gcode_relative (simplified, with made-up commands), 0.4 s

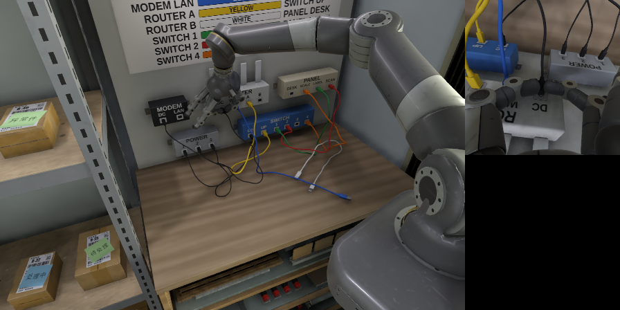R 803 -47 223, 27 -11 -96, 17 98 -6, 5, tips 0 -16 157, 30 118 163, 0 12 160, -30 126 155. Base. Camera 2 438 711, 68 -44 -59, -56 -82 -4

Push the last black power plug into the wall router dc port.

G91 G1 X3.2 Y-0.3 Z2.8 A-2.7 B-14.8 C1.1 S0.0
